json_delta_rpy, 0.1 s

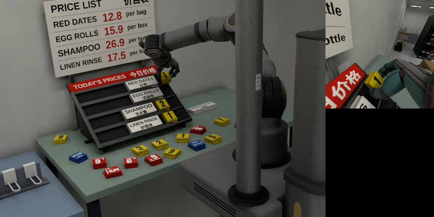R 645 -79 159, 57 0 -82, 0 -100 0, 35, tips 12 15 104, 18 63 105, 3 63 105. Base. Camera -639 706 574, 81 -48 -34, -53 -84 -7

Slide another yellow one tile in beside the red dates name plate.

{"arm": {"position": {"x": -0.7, "y": 8.4, "z": -0.7}, "grip": 0.25}}
